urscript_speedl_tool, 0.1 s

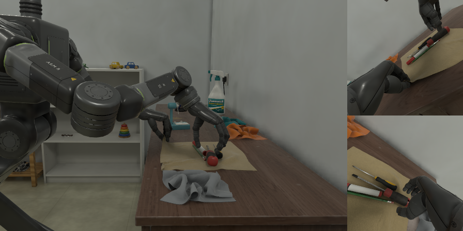R 113 248 844, -1 100 -1, 99 1 -10, 48, tips 15 15 125, 21 78 126, 4 78 125, -13 79 122, -28 81 109. L -29 285 1043, 34 94 1, -94 35 -3, 0, tips 15 -42 125, 21 -54 127, 3 -48 126, -13 -47 122, -27 -49 110. Base. Camera 1108, 0 18 98, 100 -1 0

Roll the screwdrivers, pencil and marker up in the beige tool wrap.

speedl(in_tool([0.002, 0.011, 0.013, 0.00, 0.00, 0.00]), a=5) # right
rq_move(126) # right
set_thumb([0.000, 0.000, 0.000]) # right
set_index([0.000, 0.000, 0.000]) # right
set_middle([0.000, 0.000, 0.000]) # right
set_ring([0.000, 0.000, 0.000]) # right
set_little([0.000, 0.000, 0.000]) # right
speedl(in_tool([0.000, 0.000, 0.000, 0.00, 0.00, 0.00]), a=5) # left
rq_move(255) # left
set_thumb([0.000, 0.000, 0.000]) # left
set_index([0.000, 0.000, 0.000]) # left
set_middle([0.000, 0.000, 0.000]) # left
set_ring([0.000, 0.000, 0.000]) # left
set_little([0.000, 0.000, 0.000]) # left
set_base([0.000, 0.000, 0.00])
